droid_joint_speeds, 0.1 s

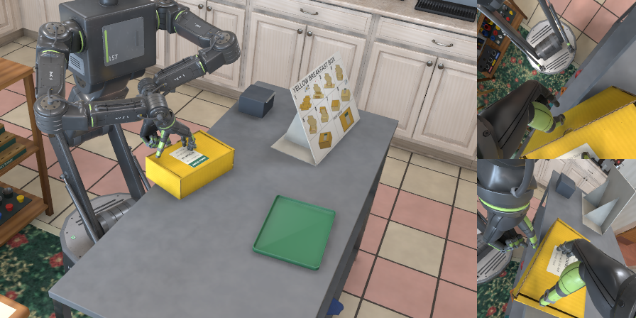R joints 72 35 -82 102 92 -64 -28, 412 -41 923, -5 -10 -99, -2 99 -10, 96, tips 15 -12 123, 21 106 124, 1 109 126, -12 107 121, -28 105 102. L joints 89 5 -117 117 67 -72 -56, 330 -1 865, 72 7 -69, 69 6 73, 8, tips 15 -30 124, 15 -64 125, 7 -43 74, -10 -40 66, -21 -39 59. Torso joints 455. Base. Camera 1546 -975 1946, -54 61 -58, 70 71 8

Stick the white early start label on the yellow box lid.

[0.17, -0.04, 0.01, -0.54, 0.10, -0.23, -0.04, 0.00, 0.000, 0.000, 0.000, 0.000, 0.000, 0.000, 0.017, 0.003, -0.005, 0.000, 0.000, 0.000, 0.000, 0.000, 0.000, 0.00, 0.00, 0.00, 0.00, 0.00, 0.00, 0.01, 0.92, 0.000, 0.000, 0.000, 0.000, 0.000, 0.000, 0.000, 0.000, 0.000, 0.000, 0.000, 0.000, 0.000, 0.000, 0.000, 0.001, 0.000, 0.000, 0.00]
